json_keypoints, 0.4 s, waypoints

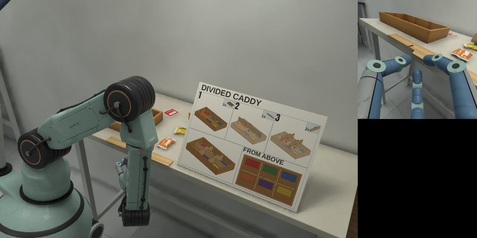R 177 -154 862, 69 72 -6, 66 -67 -34, 24, tips 0 -20 147, 17 10 147, -17 10 147. Base. Camera -459 -827 1647, 67 50 -55, 60 -80 1
{"arm": {"points": [93.4, -240.0, 869.8, 162.3, -139.5, 869.9, 191.0, -168.5, 855.0], "thumb": [0.0, -20.0, 146.7], "index": [16.9, 10.1, 146.6], "middle": [-16.9, 9.9, 146.7]}, "base": [0.0, 0.0, 0.000]}

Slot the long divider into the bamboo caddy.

{"arm": {"points": [87.3, -219.1, 855.7, 174.0, -134.0, 866.0, 196.0, -164.7, 844.8], "thumb": [0.0, -20.4, 146.3], "index": [17.1, 10.3, 146.7], "middle": [-17.2, 10.2, 146.8]}, "base": [-0.2, 0.1, 0.000]}
